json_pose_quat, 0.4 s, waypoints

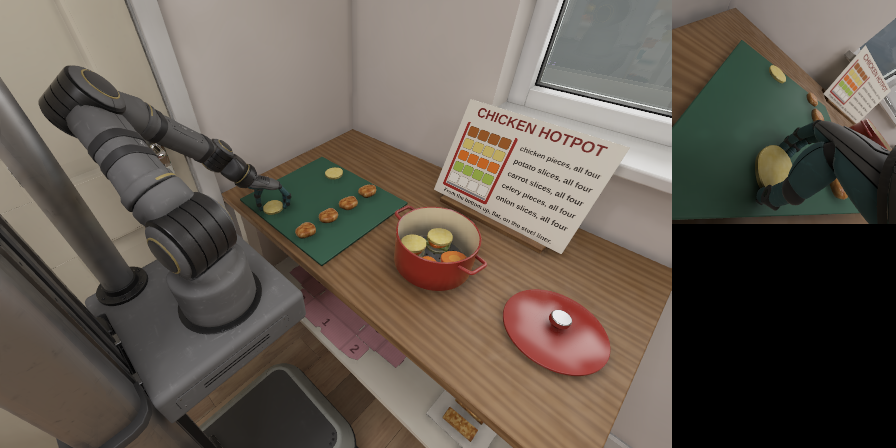R 345 258 20, 0 0 -100, 87 -50 0, 53, tips 13 6 105, 18 71 106, 4 71 105. Base. Camera -33 -431 625, 49 56 -67, 72 -69 -4
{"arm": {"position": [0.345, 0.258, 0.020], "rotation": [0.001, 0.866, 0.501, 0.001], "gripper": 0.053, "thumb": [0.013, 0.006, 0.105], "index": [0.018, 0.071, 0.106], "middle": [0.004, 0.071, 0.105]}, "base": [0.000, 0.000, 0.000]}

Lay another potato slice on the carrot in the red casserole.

{"arm": {"position": [0.345, 0.258, 0.029], "gripper": 0.037, "thumb": [0.014, 0.012, 0.105], "index": [0.017, 0.068, 0.106], "middle": [0.004, 0.068, 0.105]}}
